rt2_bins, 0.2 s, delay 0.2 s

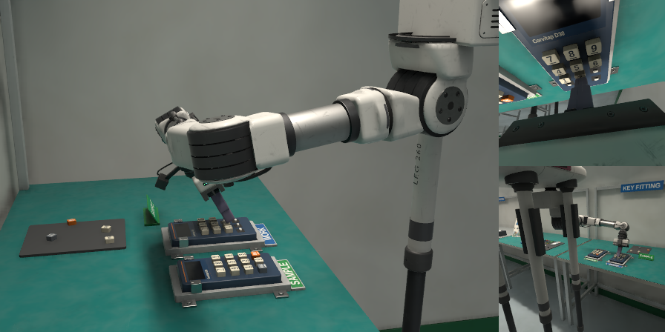R 483 -319 53, -47 5 -88, -13 -99 1, 0. Base. Camera 844 863 508, -32 -91 -27, -94 33 0

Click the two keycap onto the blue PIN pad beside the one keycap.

0 131 127 140 129 129 139 206 128 128 128
